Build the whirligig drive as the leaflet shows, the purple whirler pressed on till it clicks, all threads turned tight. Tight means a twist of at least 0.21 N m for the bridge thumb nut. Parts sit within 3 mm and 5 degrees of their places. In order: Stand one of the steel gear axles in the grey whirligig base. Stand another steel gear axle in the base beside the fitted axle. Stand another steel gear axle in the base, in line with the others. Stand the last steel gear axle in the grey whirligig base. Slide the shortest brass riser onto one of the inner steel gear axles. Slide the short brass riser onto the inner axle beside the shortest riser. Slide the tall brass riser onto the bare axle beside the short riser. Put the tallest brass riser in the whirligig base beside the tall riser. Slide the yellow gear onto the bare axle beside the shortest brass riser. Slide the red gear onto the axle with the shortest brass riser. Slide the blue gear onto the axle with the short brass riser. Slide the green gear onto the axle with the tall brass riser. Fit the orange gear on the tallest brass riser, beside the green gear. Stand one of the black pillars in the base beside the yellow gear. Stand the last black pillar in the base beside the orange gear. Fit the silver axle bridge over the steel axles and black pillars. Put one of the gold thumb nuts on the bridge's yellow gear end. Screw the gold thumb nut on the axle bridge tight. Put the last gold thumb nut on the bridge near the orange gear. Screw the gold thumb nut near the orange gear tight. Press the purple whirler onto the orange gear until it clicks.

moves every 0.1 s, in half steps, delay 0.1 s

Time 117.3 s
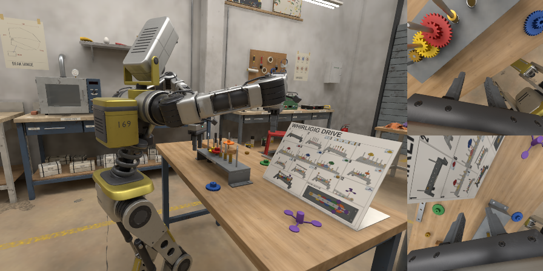C512 R579542470500600500453500411043e550500407 L495573498500600500453500412042e453488550

B500500444
R499500498 B500500437
R499500498500502500500 B500500431
B500500426
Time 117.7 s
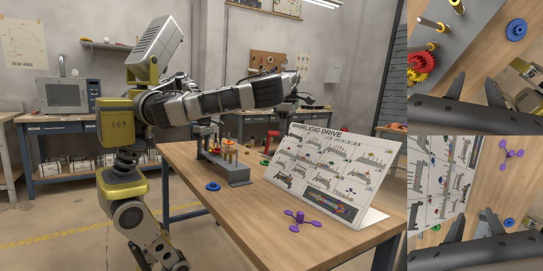C512 R580542443500600500438500421043e541500388 L503573486500600500438500421042e469488545

L502500499 B500500424
B500500424
B500500426
B500500430
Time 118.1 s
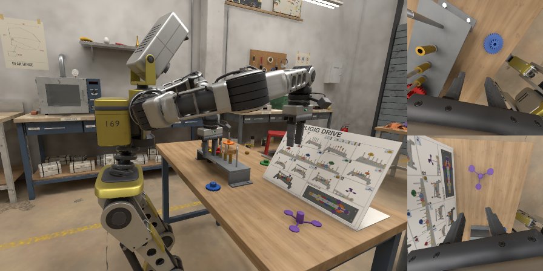C512 R575542409500600500421500438043e524500365 L509573469500600500422500438042e490488534

B500500437
B500500445
B500500453
B500500463
